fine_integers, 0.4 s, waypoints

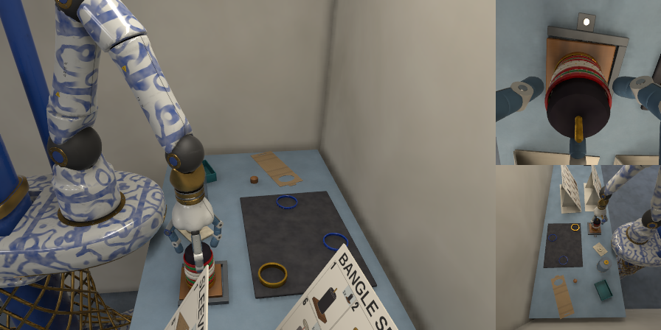R 325 -148 105, 1 -1 -100, 93 -38 1, 74, tips 0 -45 147, 39 22 147, -39 22 147. Base. Camera 395 -754 673, 7 86 -50, 100 -9 -2
32497,-14847,10507,25989,17437,83,7363,0,-4490,14650,3857,2235,14672,-3926,2194,14699,0,0,0

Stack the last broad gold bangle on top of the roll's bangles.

32501,-14845,11990,25988,17437,84,7566,0,-4537,14652,3944,2270,14673,-3934,2256,14700,-5,-10,-2
